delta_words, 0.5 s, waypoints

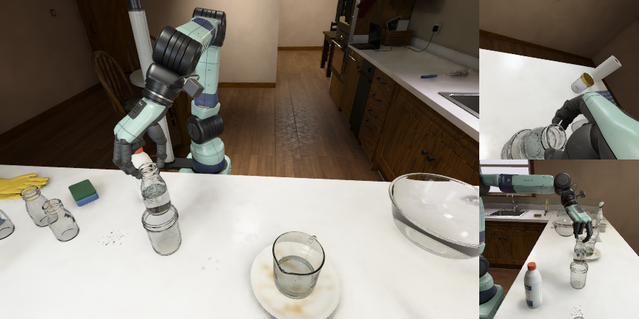R -201 301 439, 0 100 1, -79 0 -62, 34, tips 16 21 124, 24 70 125, 6 71 125, -10 43 56, -22 42 51. Camera 554, -1 55 84, 100 3 0

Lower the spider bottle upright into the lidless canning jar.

R down 60 ccw 1 close 14t502522494i499488497m500489497r500500500l500500500
